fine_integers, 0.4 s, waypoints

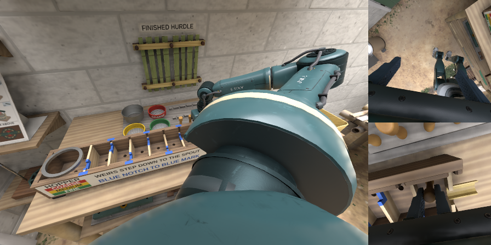R 225 -504 86, -3 -1 -100, -67 -74 3, 20. L 347 317 465, 0 0 -100, 0 -100 0, 110. Base. Head -59 42. Camera 72 -71 541, 38 -64 -67, -86 -51 0
22485,-50426,8569,29075,-11288,-293,1993,34690,31678,46510,-31400,-31,-67,11000,0,0,0,-10310,7327

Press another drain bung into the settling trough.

22301,-50469,8721,29046,-11277,-445,3493,34707,31574,46620,-31388,-26,-68,11000,2,-1,-1,-10307,7328
